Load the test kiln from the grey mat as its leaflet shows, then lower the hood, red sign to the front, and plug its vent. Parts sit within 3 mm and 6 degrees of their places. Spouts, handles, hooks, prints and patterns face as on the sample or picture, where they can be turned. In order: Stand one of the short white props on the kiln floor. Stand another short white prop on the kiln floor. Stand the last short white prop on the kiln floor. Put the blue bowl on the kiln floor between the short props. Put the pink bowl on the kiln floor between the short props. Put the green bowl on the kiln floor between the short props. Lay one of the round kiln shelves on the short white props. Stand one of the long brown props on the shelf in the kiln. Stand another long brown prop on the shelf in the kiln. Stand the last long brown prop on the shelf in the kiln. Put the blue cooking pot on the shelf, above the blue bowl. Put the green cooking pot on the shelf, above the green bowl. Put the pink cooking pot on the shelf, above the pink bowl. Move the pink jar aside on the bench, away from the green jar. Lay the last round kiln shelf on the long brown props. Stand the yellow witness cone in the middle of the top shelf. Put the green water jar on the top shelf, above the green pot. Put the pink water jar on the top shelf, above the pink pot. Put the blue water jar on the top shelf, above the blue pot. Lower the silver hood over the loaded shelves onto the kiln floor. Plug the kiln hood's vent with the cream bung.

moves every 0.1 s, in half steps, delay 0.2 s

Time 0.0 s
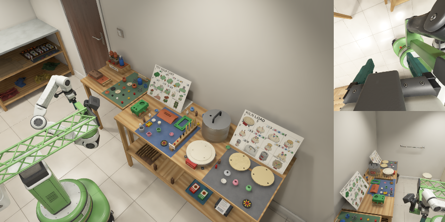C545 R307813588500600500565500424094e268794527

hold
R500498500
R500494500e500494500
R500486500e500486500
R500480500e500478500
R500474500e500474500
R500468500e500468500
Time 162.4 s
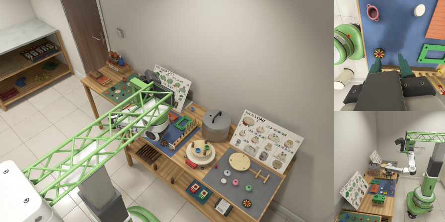C545 R476851552500600500542500591048e406780510

R402534523500486502500e472498450
R416540519500484502500e482506458
R436546513502482500500e492514468
R464544508502488500500
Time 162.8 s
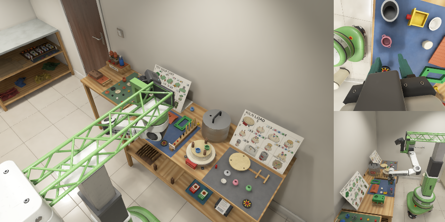C545 R456858557500600499532501595048e400780499

R488538502500494500500
R500522500
hold
hold
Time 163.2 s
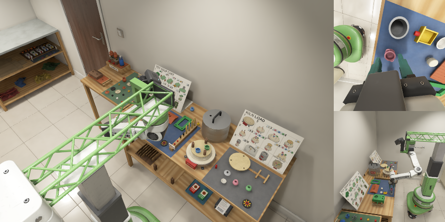C545 R451866558500600500526500597048e400784497

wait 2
R500514502
R500530504
R502536502
R500530500
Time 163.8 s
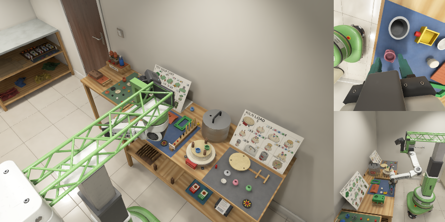C545 R451868558500600500526500597048e401786497

R500518500
R500506500
R500500500502502502500
R500500500502502502482
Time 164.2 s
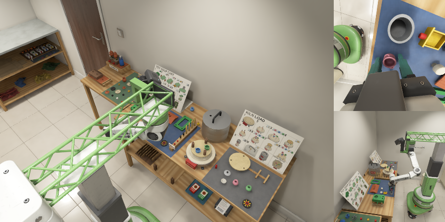C545 R451874558500600500526500597048e402788497

R500498500500500500500
hold
hold
R500500500
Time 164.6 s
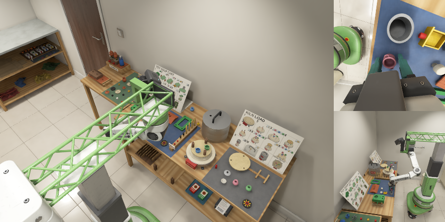C545 R451874558500600500526500596042e402788497

hold
hold
R500500500500500500495
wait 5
R502480500500502500500
R508460496500506500500
R528450486500510500500e490472510
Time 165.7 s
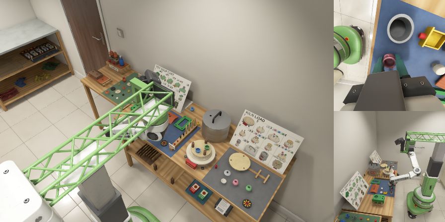C545 R451873558500600500527500596034e402787497

R552450477500514500500
R572452469500516500500
R584456463498514500500
R590462459498514500500e520500540
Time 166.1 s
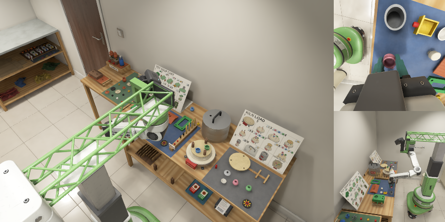C545 R459863555500600501535499594034e401783500

R594466459500514500500e528504546
R594468459500514500500e536508550
R594466459500514500500e541512554
R592468459500514500500e549514556
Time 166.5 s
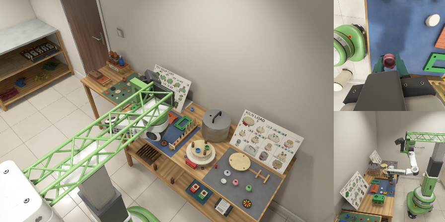C545 R479855546500600501544500590034e407784510

R592468459498516500500e557514561
R592466459498516498500e565512561
R594466459500516498500e575514561
R594466459500516500500e585516561
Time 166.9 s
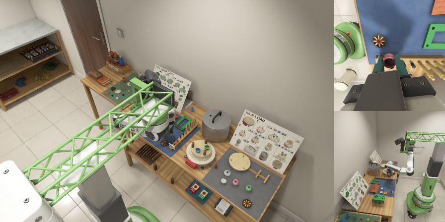C545 R501847536500600500555500583034e420786523

R592468459500514500500e593512559
R592468459500514500500e599510555
R592468459500516500500e606506551
R594472459500516498500e612504543
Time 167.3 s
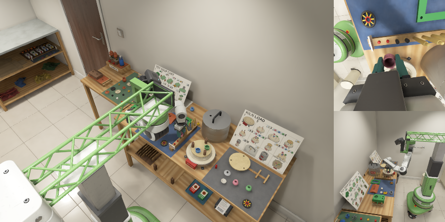C545 R519840528500600500563500577034e440789535

R594478459500514498500e612504533
R584494463500514500500e600506521
R568514469500516500500e578508511
R542534480500516498500
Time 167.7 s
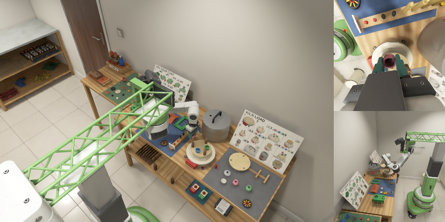C545 R539835519500600500572500570034e464790543

R520546492500512498500
R506544498500508498500
R500538498
R500520500500500500500
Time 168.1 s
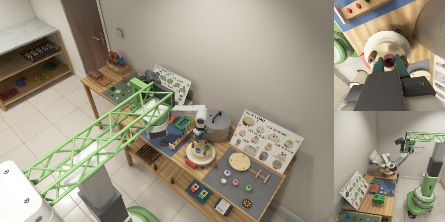C545 R547843515500600500578500562034e469793542

R500506500
hold
hold
hold
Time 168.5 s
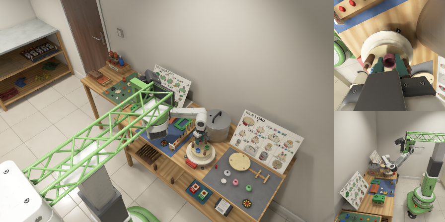C545 R547847515500600500579500562034e469795541

R498506502
R496512502
R496512502
R498510500500498500510
R500506500
R500502500500500500500
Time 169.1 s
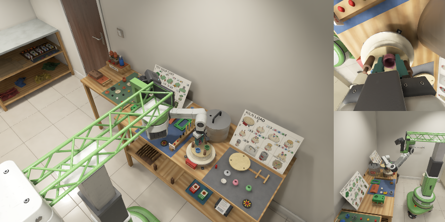C545 R547849515500600500579500562034e468796540

R500500500
hold
hold
hold
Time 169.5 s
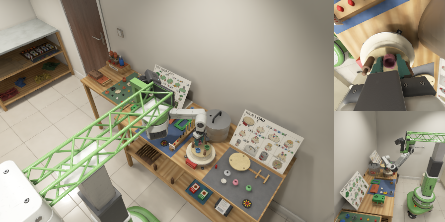C545 R547850515500600500578500562044e468796540

hold
R500480500e504486510
R500456498500502500500
R502434496500514500500
R506422494500526500500e524440536
